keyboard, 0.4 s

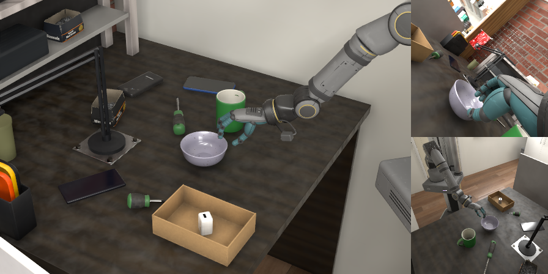R 70 886 1282, -46 88 7, -87 -47 14, 27, tips 13 20 105, 17 60 105, 3 60 105. Camera 963, 1 57 82, 100 -1 0

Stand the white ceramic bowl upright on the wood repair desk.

> a8 f28 w2 x16 thumb 0 6 0 index 0 -7 0 middle 0 -6 0
